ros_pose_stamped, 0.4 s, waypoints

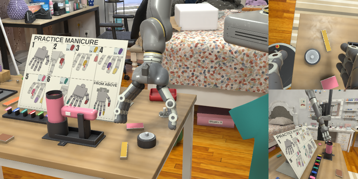R 200 417 86, -29 34 -90, 76 65 0, 139, tips 0 -83 176, 30 80 179, 0 79 178, -30 80 178. Base. Camera -633 968 558, 80 -49 -35, -53 -85 -2
pose: {position: {x: 0.1997, y: 0.4168, z: 0.0860}, orientation: {x: -0.407, y: -0.884, z: -0.096, w: 0.207}}
gripper: {position: 0.1389}
thumb: {thumb_x: 0.0000, thumb_y: -0.0827, thumb_z: 0.1764}
index: {index_x: 0.0303, index_y: 0.0797, index_z: 0.1787}
middle: {middle_x: 0.0000, middle_y: 0.0795, middle_z: 0.1782}
ring: {ring_x: -0.0303, ring_y: 0.0796, ring_z: 0.1782}
base: {forward: 0.0000, left: 0.0000, turn_left: 0.000}

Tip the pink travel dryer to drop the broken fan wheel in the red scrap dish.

pose: {position: {x: 0.2002, y: 0.4170, z: 0.1563}, orientation: {x: -0.407, y: -0.885, z: -0.100, w: 0.203}}
gripper: {position: 0.1116}
thumb: {thumb_x: 0.0000, thumb_y: -0.0713, thumb_z: 0.1760}
index: {index_x: 0.0303, index_y: 0.0624, index_z: 0.1781}
middle: {middle_x: 0.0000, middle_y: 0.0612, middle_z: 0.1782}
ring: {ring_x: -0.0303, ring_y: 0.0613, ring_z: 0.1782}
